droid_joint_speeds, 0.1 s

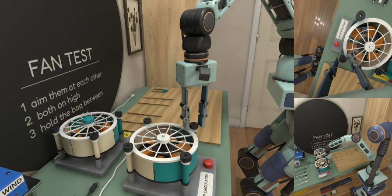R joints -38 39 20 83 -15 60 -66, 389 437 159, 1 0 -100, 80 60 0, 39. Torso joints 354. Base. Camera 324 972 442, 35 -87 -36, -94 -35 -6

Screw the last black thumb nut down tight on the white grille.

[0.32, 0.10, 0.50, 0.00, -0.38, 0.07, -1.95, 0.72, 0.000, 0.000, 0.000, 0.00]
